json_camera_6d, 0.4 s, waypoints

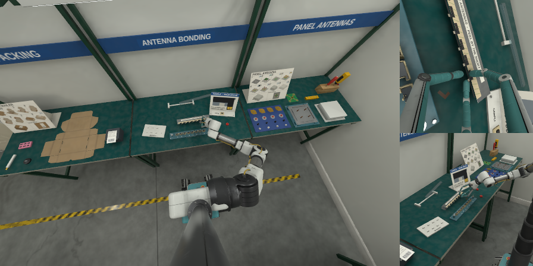R 33 -119 1296, -29 -20 93, 59 -81 1, 15, tips 0 -14 199, 13 7 200, -12 7 199. Base. Camera 1160, 0 -41 -91
{"arm": {"position": [0.033, -0.119, 1.296], "rotation": [-0.752, -0.555, -0.355, 0.590, -0.807, 0.011], "gripper": 0.015, "thumb": [0.000, -0.014, 0.199], "index": [0.013, 0.007, 0.200], "middle": [-0.012, 0.007, 0.199]}, "base": [0.000, 0.000, 0.000]}

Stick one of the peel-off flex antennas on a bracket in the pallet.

{"arm": {"position": [0.032, -0.119, 1.296], "rotation": [-0.803, -0.574, -0.158, 0.560, -0.819, 0.126], "gripper": 0.015, "thumb": [0.000, -0.014, 0.199], "index": [0.012, 0.007, 0.200], "middle": [-0.012, 0.007, 0.199]}, "base": [0.000, 0.000, 0.000]}
